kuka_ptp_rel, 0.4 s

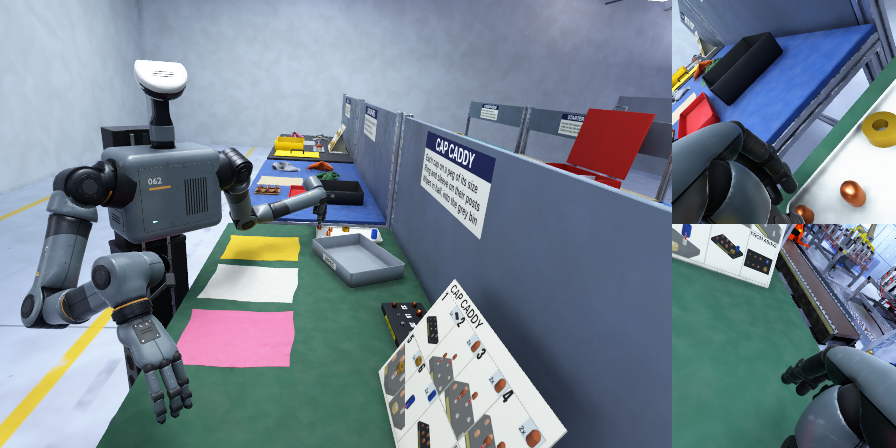R joints 13 27 -7 118 19 -89 21, 568 -273 130, 0 0 -100, 100 0 0, 96, tips 17 -13 122, 29 106 123, 6 107 125, -18 107 121. L joints -28 22 73 91 4 -77 49, -71 788 52, -2 2 -100, 51 -86 -3, 17, tips 17 -30 123, 25 -64 124, 6 -63 124, -13 -40 67. Torso joints 667. Base. Camera 1164 -516 665, -62 71 -33, 74 67 6

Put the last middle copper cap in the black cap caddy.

L: PTP_REL {A1 -1.07, A2 -2.52, A3 -1.06, A4 0.24, A5 1.24, A6 6.38, A7 -4.00}
L: GRIP(17.1)
